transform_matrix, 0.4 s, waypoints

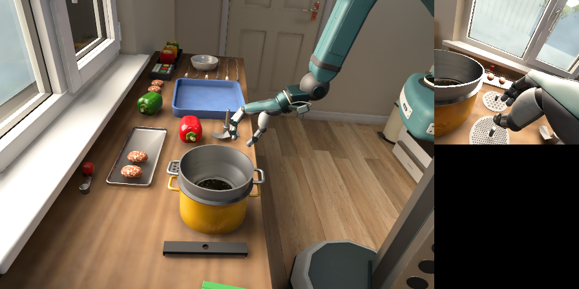R 532 269 134, 19 39 -90, 97 9 24, 28, tips 15 25 124, 21 68 126, 4 68 126. Base. Camera 342 959 583, 30 -78 -56, -91 -40 7
matrix: -0.173 0.967 0.185 0.532 0.916 0.089 0.392 0.269 0.362 0.238 -0.901 0.134; gripper: 0.028; thumb: 0.015 0.025 0.124; index: 0.021 0.068 0.126; middle: 0.004 0.068 0.126
base: 0.000 0.000 0.000

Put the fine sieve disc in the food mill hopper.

matrix: 0.079 0.996 0.045 0.553 0.904 -0.091 0.418 0.254 0.421 0.008 -0.907 0.057
